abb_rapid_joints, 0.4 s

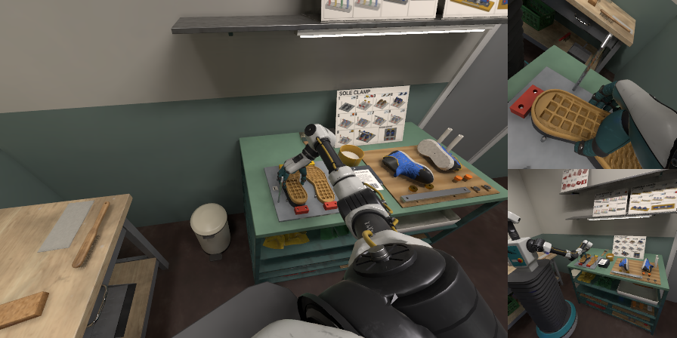R joints 28 44 68 77 -101 -75, 427 -445 60, -12 6 -99, 34 94 1, 63, tips 15 4 125, 21 81 125, 4 83 125, -12 85 122, -27 88 110. Torso joints 416. Base. Head -30 45. Camera 65 -47 671, 61 -35 -71, -50 -87 0
MoveAbsJ [27.7,43.5,67.8,77.4,-101.5,-75.3], vmax, fine, tool0;
g_MoveTo 63.1;
Set_thumb [15.4,3.6,124.8];
Set_index [21.3,80.7,125.2];
Set_middle [3.7,82.7,125.3];
Set_ring [-12.3,84.9,121.8];
Set_little [-27.2,87.8,109.6];
Set_torso [415.6];
Set_base [0.0,0.0,0.0];
Set_head [-30.0,44.9];

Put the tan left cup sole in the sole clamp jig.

MoveAbsJ [27.3,43.5,68.0,77.4,-101.2,-75.5], vmax, fine, tool0;
g_MoveTo 48.2;
Set_thumb [15.1,34.5,121.8];
Set_index [20.9,64.1,122.6];
Set_middle [4.1,73.9,123.2];
Set_ring [-11.9,79.8,121.6];
Set_little [-27.6,88.2,109.9];
Set_head [-29.9,44.9];
